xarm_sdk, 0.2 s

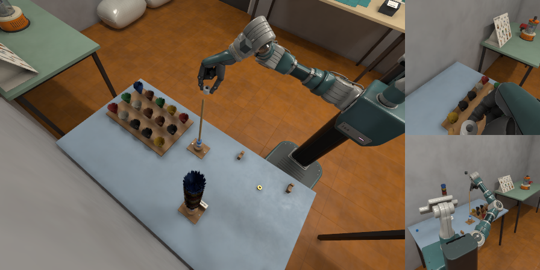R 587 -477 413, 42 19 -89, 42 -91 1, 9, tips 15 30 124, 15 64 126, 7 45 63, -10 42 56, -22 42 51. Base. Camera 938 -173 898, -38 -32 -87, -73 68 6
arm.set_servo_cartesian([586.9, -476.8, 412.6, 179.7, -27.3, 25.3])
arm.set_gripper_position(83)
arm.move_thumb(15.0, 30.0, 124.4)
arm.move_index(15.0, 63.8, 125.7)
arm.move_middle(6.6, 45.1, 62.9)
arm.move_ring(-10.5, 42.0, 56.3)
arm.move_little(-21.8, 41.7, 51.0)
base.move(0.0, 0.0, 0.0)

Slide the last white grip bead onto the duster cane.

arm.set_servo_cartesian([601.1, -468.7, 411.4, 177.4, -25.0, 26.3])
arm.set_gripper_position(0)
arm.move_thumb(16.2, 39.4, 122.5)
arm.move_index(16.6, 54.9, 123.6)
arm.move_middle(6.5, 45.2, 63.0)
arm.move_ring(-10.5, 41.6, 56.2)
arm.move_little(-21.3, 41.7, 50.8)
